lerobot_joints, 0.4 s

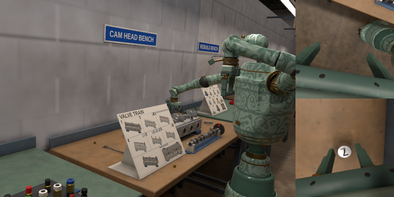R joints 63 67 -87 33 -95 77 -105, 375 -702 30, 0 0 -100, 71 -70 0, 49. L joints 130 65 -104 102 -120 132 -51, 425 364 388, 0 0 -100, -64 -77 0, 110. Torso joints 369. Base. Camera 980 1487 534, -17 -97 -16, -99 16 6
{"right_j1.pos": 63.4, "right_j2.pos": 66.6, "right_j3.pos": -87.0, "right_j4.pos": 32.7, "right_j5.pos": -95.5, "right_j6.pos": 77.3, "right_j7.pos": -104.9, "right_grip.pos": 44, "left_j1.pos": 130.4, "left_j2.pos": 64.7, "left_j3.pos": -103.6, "left_j4.pos": 101.9, "left_j5.pos": -120.0, "left_j6.pos": 132.0, "left_j7.pos": -50.6, "left_grip.pos": 100, "t1.pos": 369.4, "forward.pos": 0.0, "left.pos": 0.0, "turn_left.pos": 0.0}

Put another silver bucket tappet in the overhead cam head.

{"right_j1.pos": 63.5, "right_j2.pos": 66.6, "right_j3.pos": -87.0, "right_j4.pos": 32.7, "right_j5.pos": -95.5, "right_j6.pos": 77.3, "right_j7.pos": -104.9, "right_grip.pos": 4, "left_j1.pos": 130.4, "left_j2.pos": 64.8, "left_j3.pos": -103.6, "left_j4.pos": 101.9, "left_j5.pos": -120.0, "left_j6.pos": 132.1, "left_j7.pos": -50.6, "left_grip.pos": 100, "t1.pos": 369.4, "forward.pos": 0.0, "left.pos": -0.2, "turn_left.pos": 0.0}
